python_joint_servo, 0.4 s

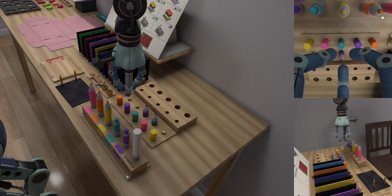R joints 26 18 104 7 51 -93, 410 -197 154, 0 3 -100, 45 89 2, 24, tips 0 -20 146, 17 10 146, -17 10 146. Torso joints 245. Base. Camera 149 -650 559, 45 62 -64, 83 -55 6
arm.servo_j([0.453, 0.312, 1.819, 0.121, 0.883, -1.631])
arm.gripper.move(0.024)
arm.move_thumb(0.000, -0.020, 0.146)
arm.move_index(0.017, 0.010, 0.146)
arm.move_middle(-0.017, 0.010, 0.146)
torso.move(0.245)
base.move(0.000, 0.000, 0.000)

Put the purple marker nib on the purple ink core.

arm.servo_j([0.379, 0.513, 1.616, 0.083, 0.871, -1.533])
arm.gripper.move(0.026)
arm.move_thumb(0.000, -0.021, 0.147)
arm.move_index(0.018, 0.010, 0.147)
arm.move_middle(-0.018, 0.011, 0.147)
